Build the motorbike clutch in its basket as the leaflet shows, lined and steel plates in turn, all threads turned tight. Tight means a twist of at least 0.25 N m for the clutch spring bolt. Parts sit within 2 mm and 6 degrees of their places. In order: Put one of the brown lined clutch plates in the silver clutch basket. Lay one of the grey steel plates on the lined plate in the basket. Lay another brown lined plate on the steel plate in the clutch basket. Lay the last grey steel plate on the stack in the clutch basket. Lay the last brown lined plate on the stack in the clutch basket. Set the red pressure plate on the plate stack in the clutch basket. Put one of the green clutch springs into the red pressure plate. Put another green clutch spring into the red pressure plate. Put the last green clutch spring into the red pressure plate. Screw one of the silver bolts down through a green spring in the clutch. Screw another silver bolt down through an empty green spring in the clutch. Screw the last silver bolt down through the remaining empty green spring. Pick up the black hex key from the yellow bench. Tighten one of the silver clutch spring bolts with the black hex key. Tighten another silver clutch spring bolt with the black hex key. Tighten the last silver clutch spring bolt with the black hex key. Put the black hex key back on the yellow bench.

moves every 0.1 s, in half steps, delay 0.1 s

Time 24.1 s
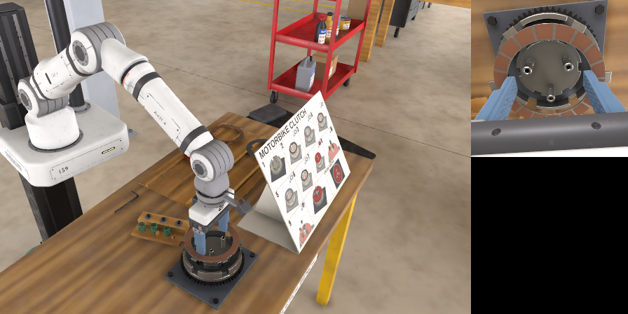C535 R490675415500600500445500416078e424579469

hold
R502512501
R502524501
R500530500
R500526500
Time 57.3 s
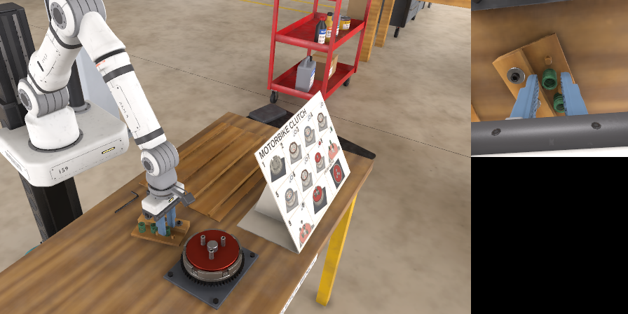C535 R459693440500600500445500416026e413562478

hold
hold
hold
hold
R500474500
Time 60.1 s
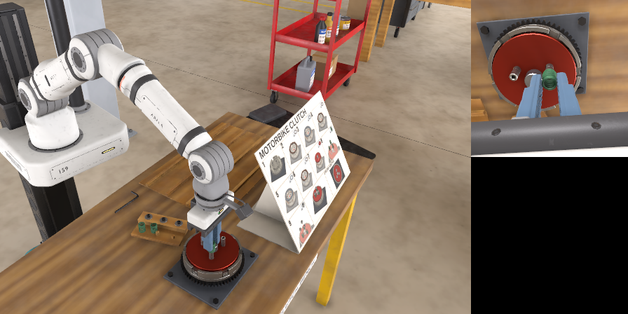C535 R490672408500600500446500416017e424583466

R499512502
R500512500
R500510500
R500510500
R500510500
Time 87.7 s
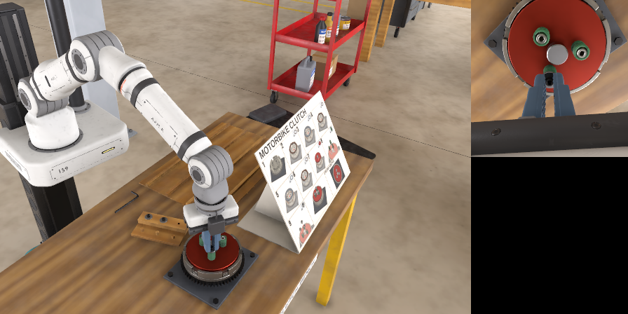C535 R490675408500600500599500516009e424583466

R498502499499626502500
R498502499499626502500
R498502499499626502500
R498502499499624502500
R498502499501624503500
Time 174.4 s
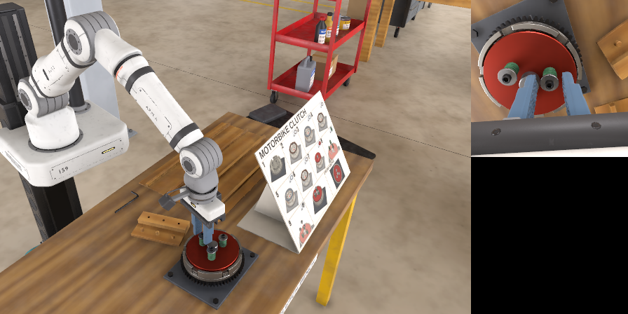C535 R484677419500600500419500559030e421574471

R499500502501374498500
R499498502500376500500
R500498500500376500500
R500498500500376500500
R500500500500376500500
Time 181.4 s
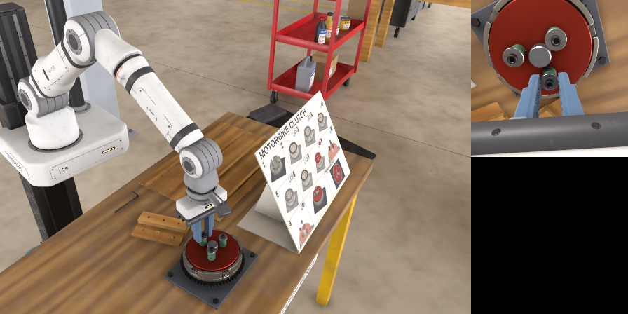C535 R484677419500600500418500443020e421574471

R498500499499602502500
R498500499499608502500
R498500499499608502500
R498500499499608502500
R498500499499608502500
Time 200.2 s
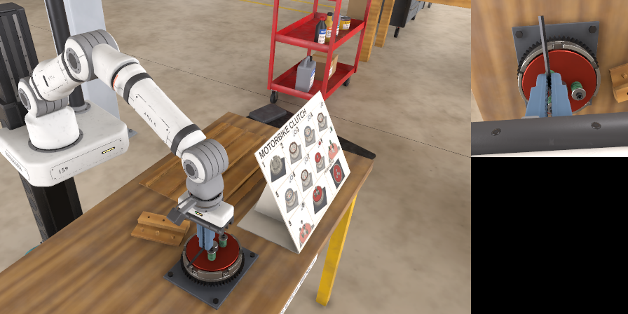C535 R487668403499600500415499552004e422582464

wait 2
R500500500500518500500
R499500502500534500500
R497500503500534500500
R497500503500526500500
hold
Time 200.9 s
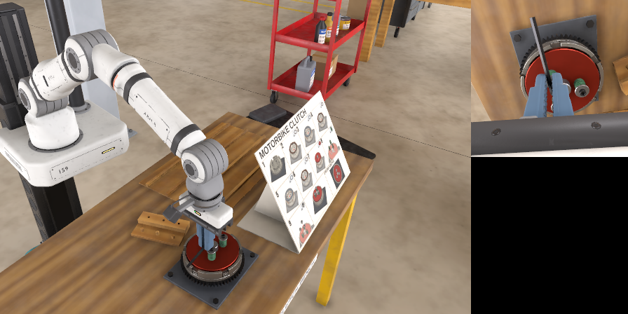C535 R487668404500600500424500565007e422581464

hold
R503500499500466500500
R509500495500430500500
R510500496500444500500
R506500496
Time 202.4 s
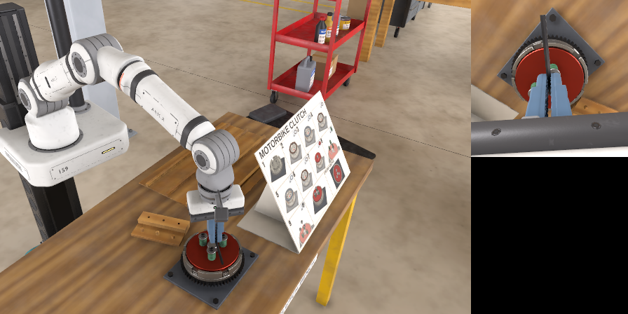C535 R494662405500600500411500455004e425585465

R527492539500386500500
R524494542500384500500
R519498543500384500500
R514498540501384498500
R506498537501384498500
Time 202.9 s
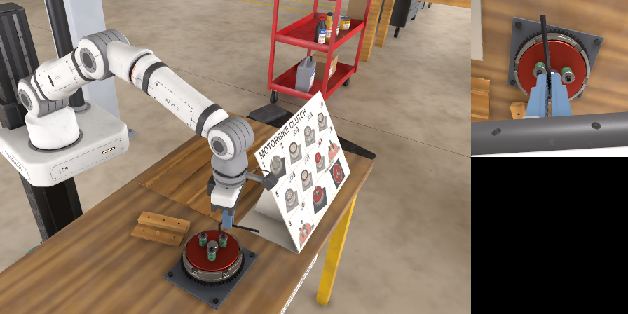C535 R500660415500600500493500400004e428582471

R502498533501384498500
R495498528500384500500
R491500522500392500500
R493500512500432500500
R498498506501474498500
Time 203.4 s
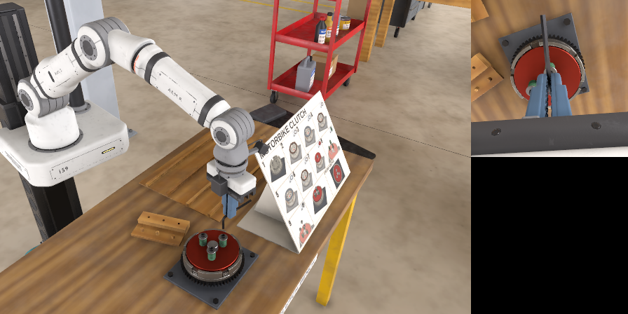C535 R499660422500600500580500440004e426577475

hold
R500500500500500500500
R500502500
R500514500500504500500
R500526500500506500500
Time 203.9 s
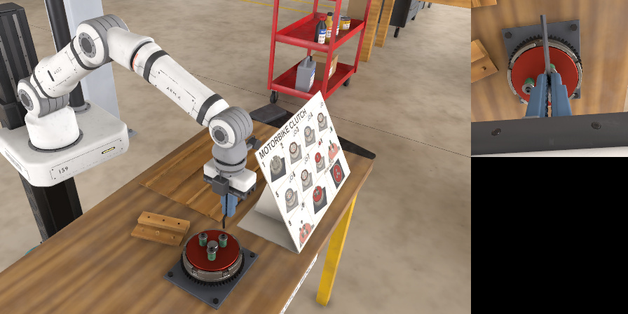C535 R500661422500600500583500444004e427577475

R498528499500506500500
R498520499500504500500
R500510500500504500500
R500508500500506500500
R500506500500506500500
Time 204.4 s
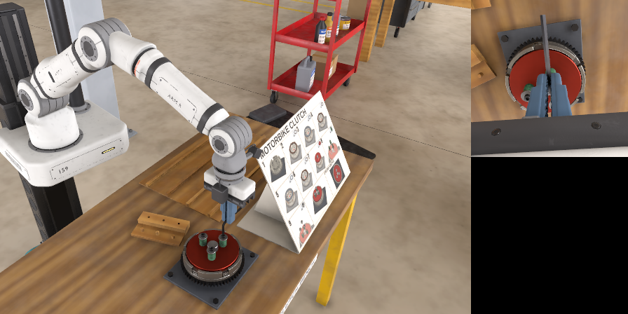C535 R499666422500600500580500440004e427579474

R500506500500508500500
R500504500500512500500
R503506499500516500500
R503504497500530500500
R507502494500546500500
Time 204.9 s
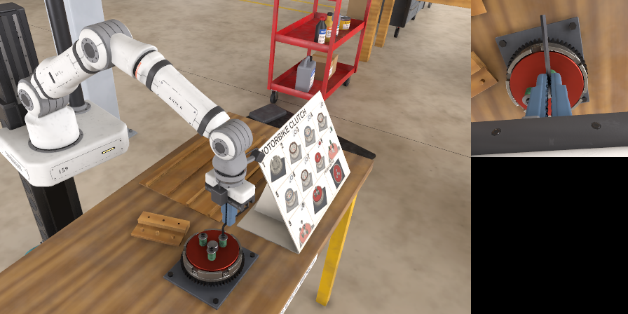C535 R500667422500600500572500431004e428580474

R508502492500564500500
R506502490500576500500
R505502487500582500500
R503502486500582500500
R502502486500582500500
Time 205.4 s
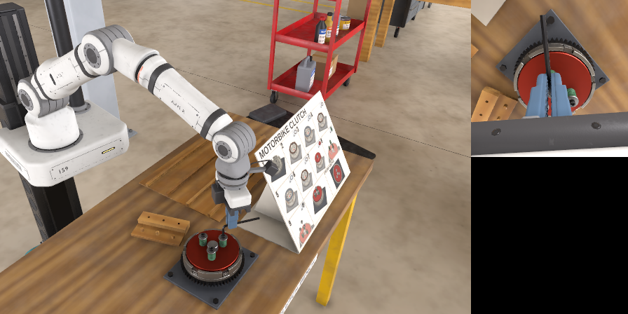C535 R501668419500600500519500402004e429583472

R502502486500584500500
R499502487500584500500
R496502488500584500500
R495502487500582500500
R494502489500584500500
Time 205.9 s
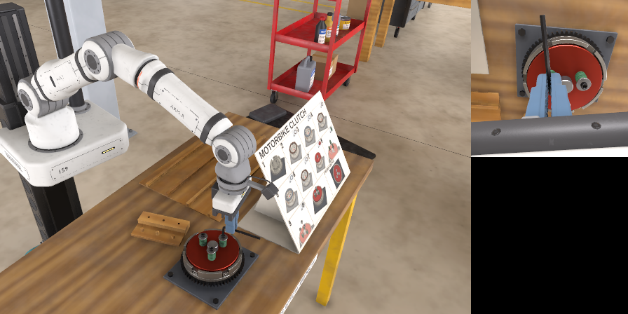C535 R501668416500600500448500415004e429585470

R491502490499584502500
R490502492499584502500
R490502494500584500500
R489502495500582500500
R491502496500570500500
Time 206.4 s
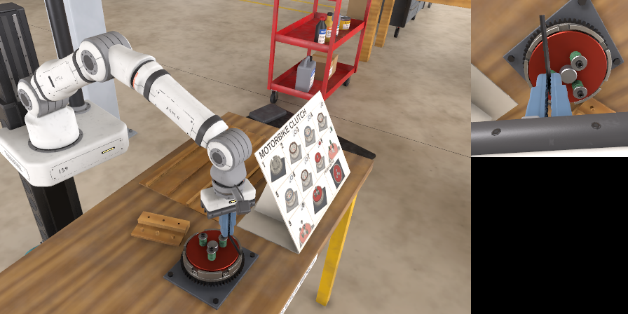C535 R498668413500600500404500472004e428584469

R494502498500554500500
R496502498500536500500
R498502499500524500500
R500502500500518500500
R500502500500518500500
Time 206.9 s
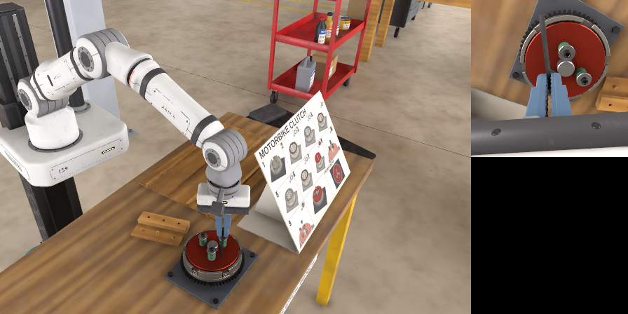C535 R496668413500600500400500507004e427583469

R500502500500518500500
R500502500501518498500
R500502500501518498500
R500502500501518498500
R500502500500518500500
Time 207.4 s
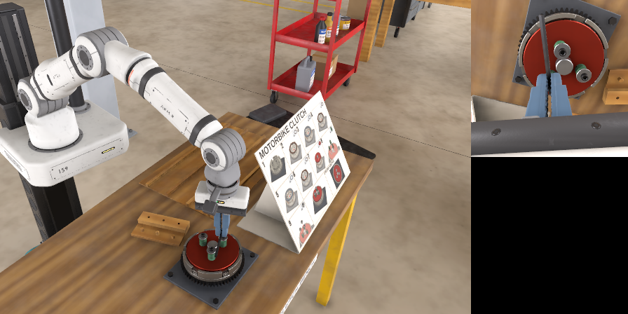C535 R495668413500600500402500520004e426582469

R500502500500518500500
R500502500500516500500
R500502500501518498500
R498502499501530498500
R496502500500540500500
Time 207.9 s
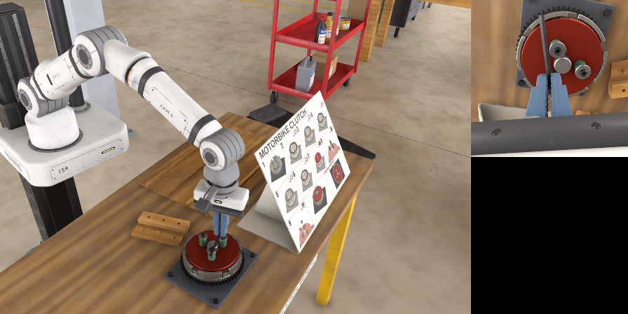C535 R495668413500600500406500533004e426581469

R495502502500546500500
R495502502500546500500
R497502501500536500500
R500502500500524500500
R500502500501520498500
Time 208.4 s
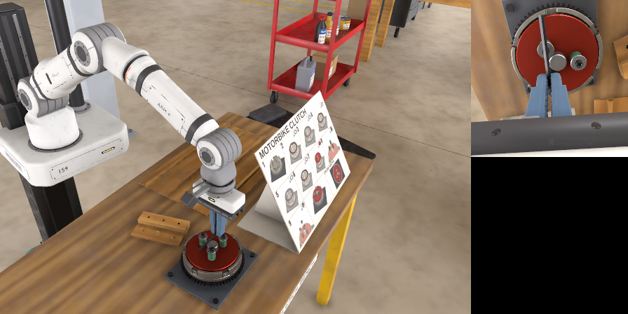C535 R493668414499600500421499562004e425580470

R500502500501520498500
R500502500500518500500
R500502500500518500500
R500502500500518500500
R500502500501520498500
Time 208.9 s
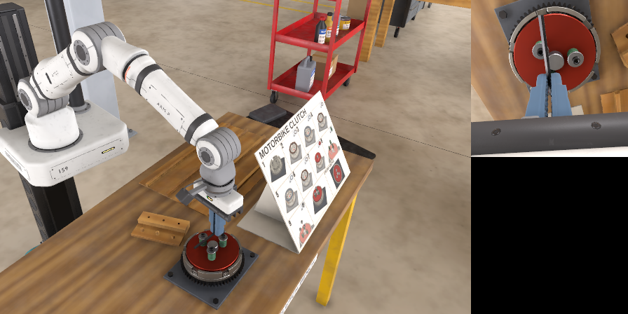C535 R493668415499600500430499571004e425579470

R500502500501518498500
R500502500498518499500
R500502500498518499500
R500502500500522500500
R499502502500532500500
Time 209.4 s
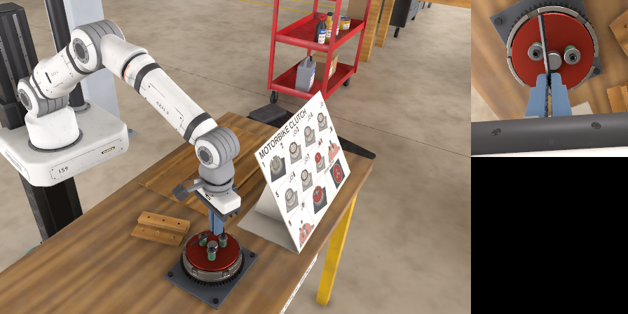C535 R492668415500600500440500580004e424578470

R500500500500500500500
hold
hold
hold
hold
R500500500500508500500
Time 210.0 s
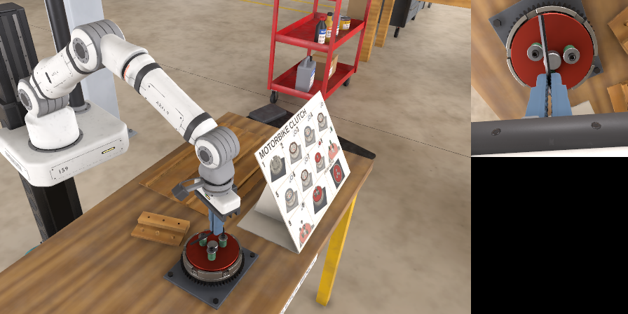C535 R492668415499600500440500580004e424578470

R500500500500522500500
R499500502500536500500
R498500504500532500500
R497500503500520500500
R497500503500512500500
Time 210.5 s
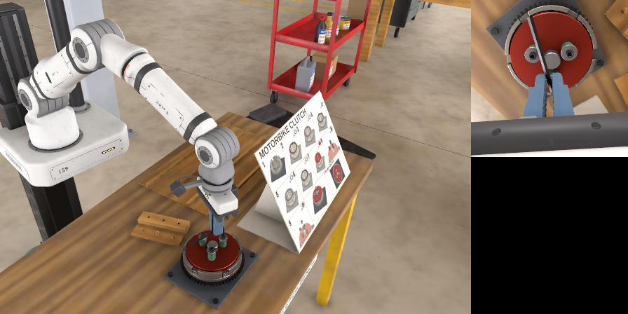C535 R492668415500600500454500589007e424578470

hold
hold
R502502496502464501500
R506502492500430500500
R508500492501444498500
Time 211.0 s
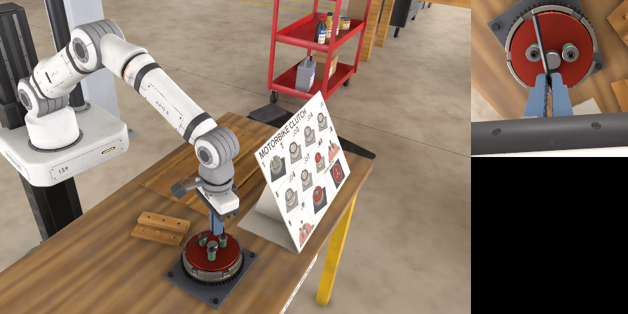C535 R493668415500600500434500575004e425579470

hold
R501496498
R501490498
R501486498498500499500
R501484498498492499500
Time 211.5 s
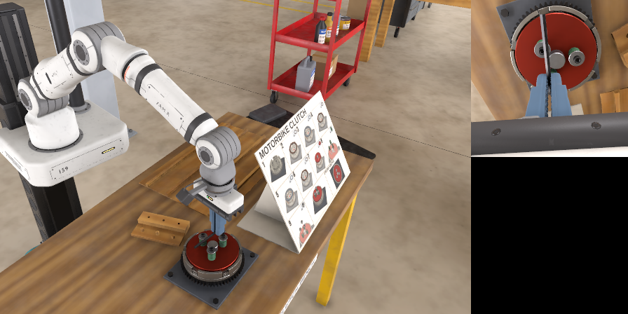C535 R493666414500600500427500569004e424579470

R507486499500452500500
R515488495500408500500
R518490494500386500500
R516490498500382500500
R514488503501382498500
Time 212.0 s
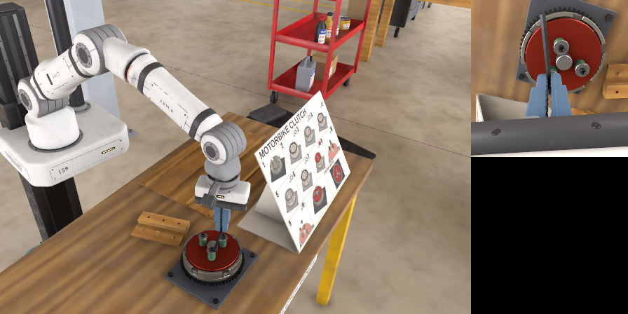C535 R497663413500600500400500500004e426581469

R510488506501380498500
R504488510500380500500
R498490514500380500500
R492492520500382500500
R486494523501382498500
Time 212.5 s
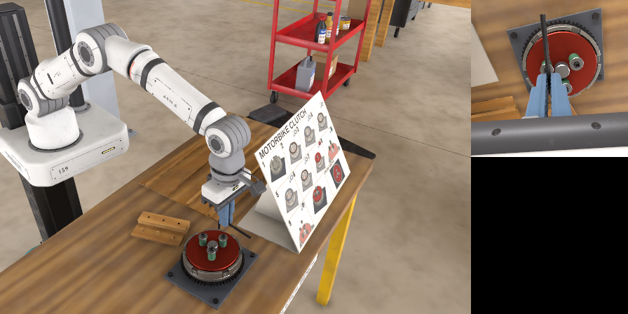C535 R497661416500600500453500412004e426579471

R482496523501380498500
R478498521500380500500
R475500520500380500500
R473498519500382500500
R471498518500382500500
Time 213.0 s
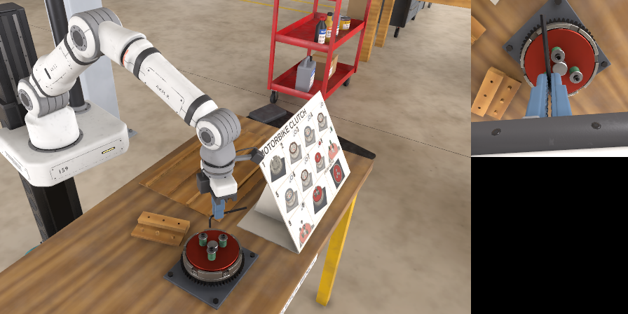C535 R492660422500600500555500417004e422571475

R471498514500380500500
R470498509503380499500
R470500505503380499500
R470500500501380498500
R473500497500388500500
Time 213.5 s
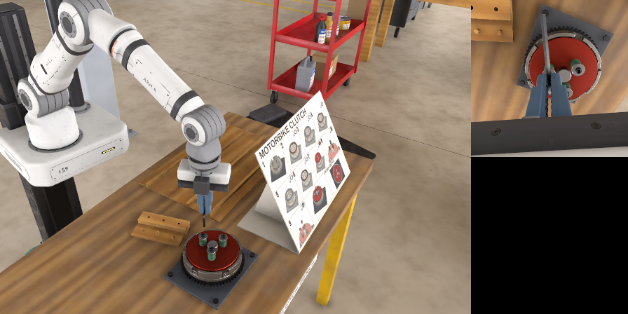C535 R484660424500600500600500510004e417566477

R484498496500430500500
R496500498500472500500
R500500500
hold
R500502500
R500514500500504500500
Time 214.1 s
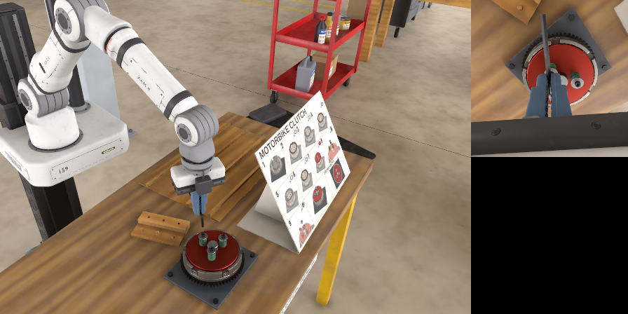C535 R482660423500600500591500540004e416565477

R501526503500508500500
R501526503500508500500
R502518501500506500500
R500510500500506500500
R500508500500506500500
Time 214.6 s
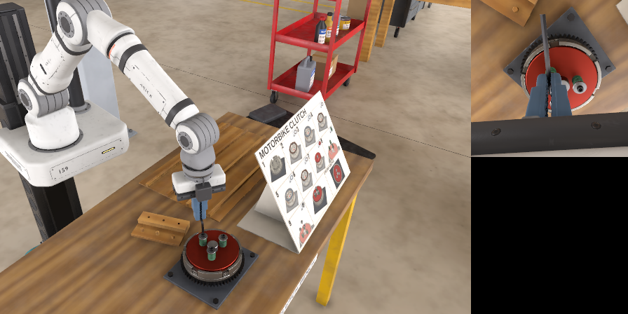C535 R482666423500600500594500535004e417567476

R500506500500506500500
R500506500500506500500
R502506501500510500500
R504506502500516500500
R504506502500532500500
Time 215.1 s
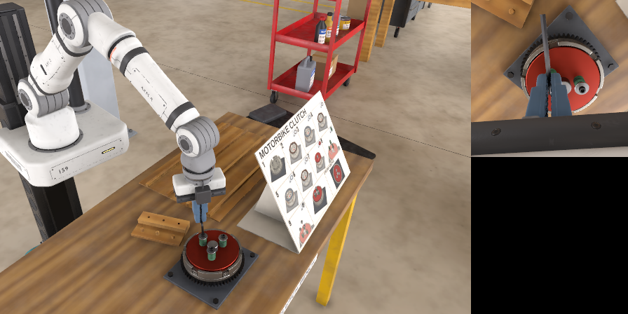C535 R483667424500600500596500528004e418567476

R507502503500548500500
R510502502500564500500
R513500501499574502500
R512500498499580502500
R512500496500582500500
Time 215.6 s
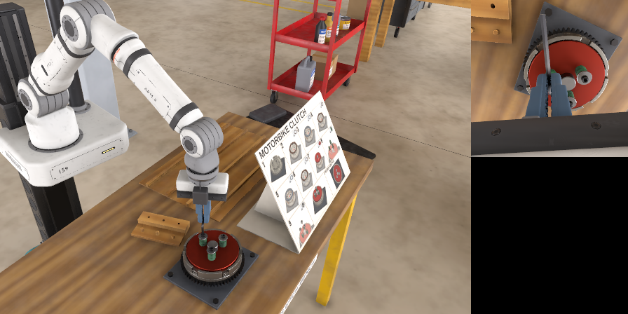C535 R485668424500600499597500477004e420569476

R511500494501582498500
R512500492500582500500
R510500491500582500500
R508500490500582500500
R506500490500582500500
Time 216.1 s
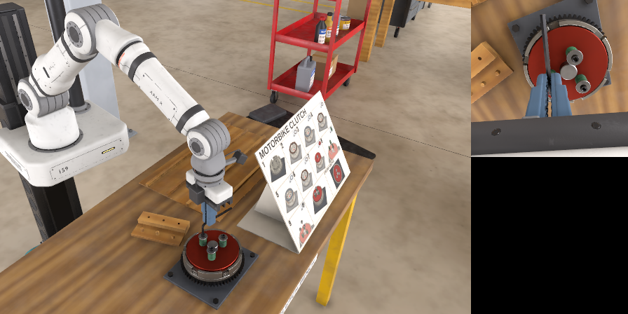C535 R488668422500600500556500417004e421572474

R505500487500582500500
R503500486500582500500
R501500487500582500500
R499500487499582502500
R496500488499582502500
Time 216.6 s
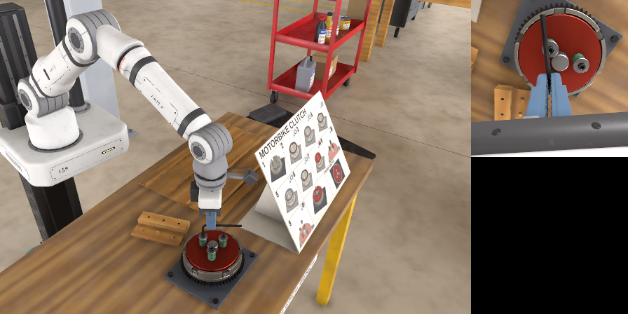C535 R489668418500600500486500401004e422574472

R495500487499584502500
R494500489500584500500
R491500490500582500500
R490500492500580500500
R492500494499568502500
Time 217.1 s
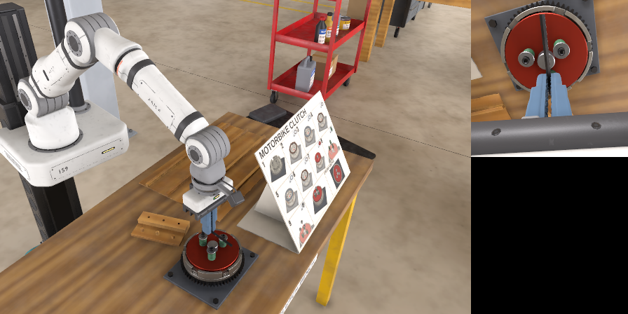C535 R488668415500600500423500436004e421574471

R493500497499554502500
R494500498500548500500
R494500498500544500500
R496500498502534501500
R498500499502524501500
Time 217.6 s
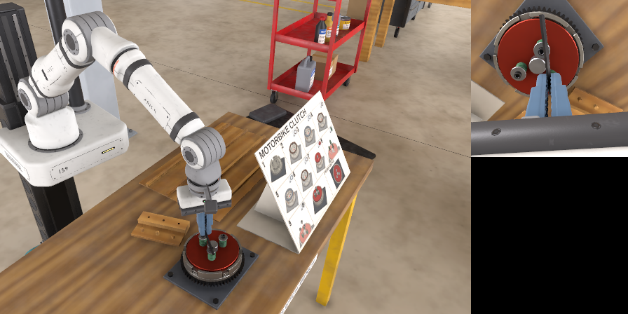C535 R486668414500600500403500476004e420574470

R500500500500518500500
R499500502500518500500
R500500500500518500500
R500500500500516500500
R500500500500516500500
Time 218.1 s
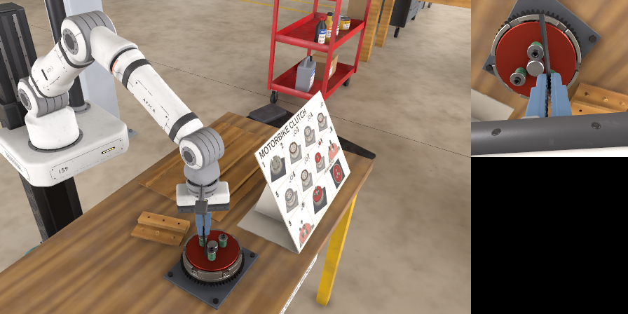C535 R485668414500600500400500490004e420574470

R499500502501518498500
R499500502501518498500
R499500502500516500500
R500500500502516501500
R499500502502520501500
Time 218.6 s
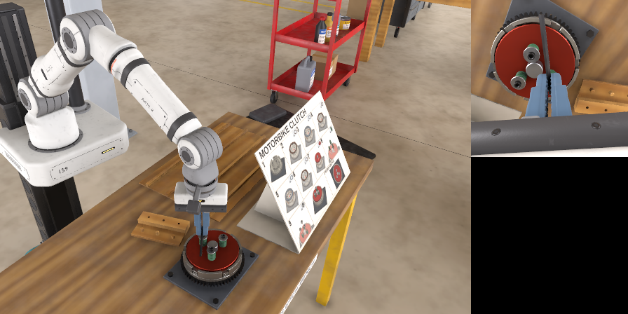C535 R484668414500600499400500502004e420573470

R497500501500530500500
R495500502500540500500
R495500502501546498500
R495500502500548500500
R500500500500492500500
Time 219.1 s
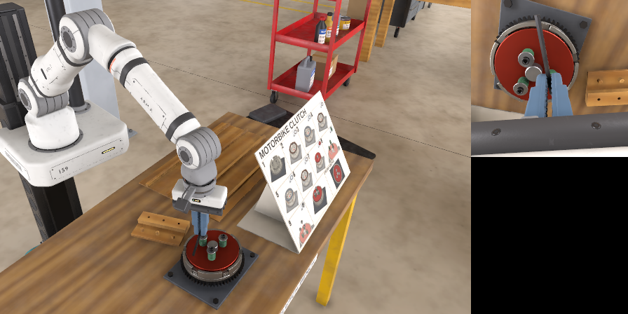C535 R483668414501600500405501530007e419572471

hold
hold
R500500500499508502500
hold
R498500499500508500500
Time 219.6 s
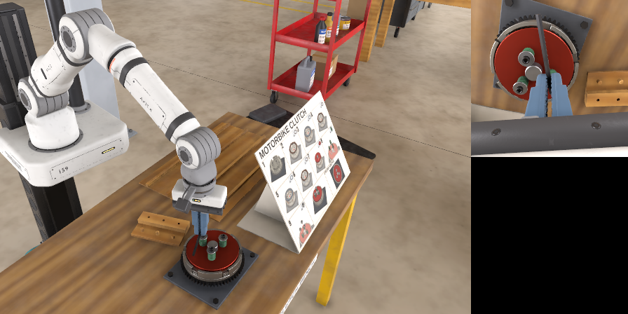C535 R483668414500600499402500522005e419572471

R498500499500520500500
R496500498500532500500
R496500500500528500500
hold
hold
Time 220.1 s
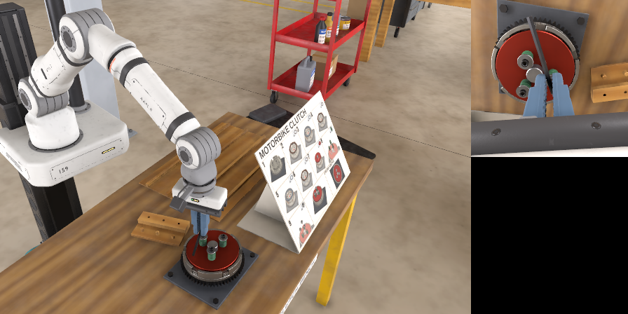C535 R483668414500600499406500535008e419572471

R503500499502464501500
R507500499502430501500
R510500498500444500500
R507498499
R503494499500498500500
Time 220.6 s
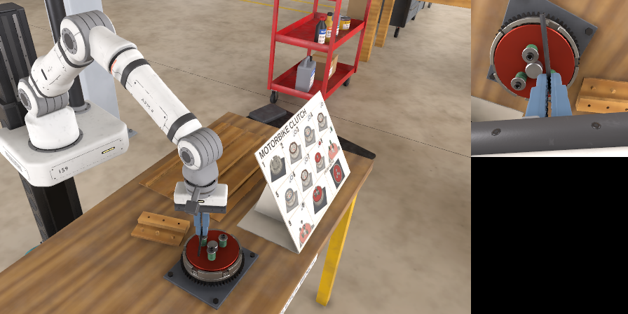C535 R484668414499600500400499500004e420574470

R501490498
R501486498
R498482504
R485478520500504500500
R467476538500510500500
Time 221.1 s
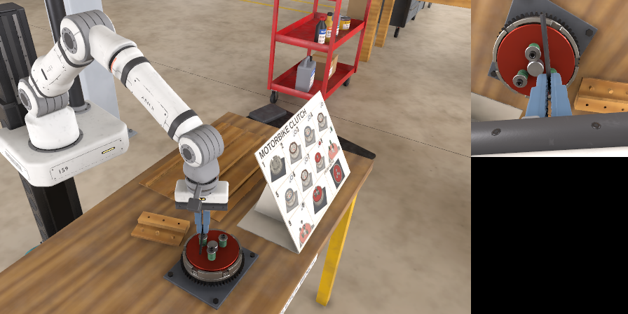C535 R484665414500600500400500501004e418571472

R444480563500516500500
R426486584500522500500
R415492597500526500500
R411494602499528502500
R411498602501528503500
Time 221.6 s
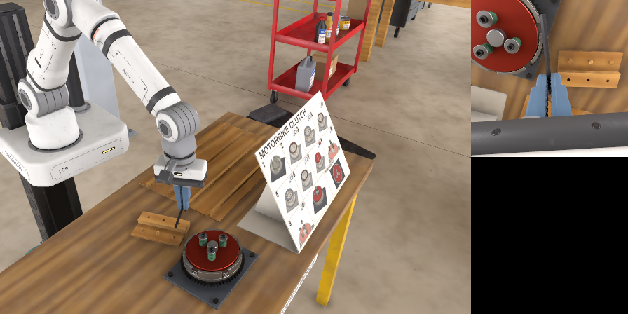C535 R468661434500600500402500519004e404552486

R412498602502528501500
R413500600502528501500
R411500600501528503500
R411508600503528508500
R411522600508528512500
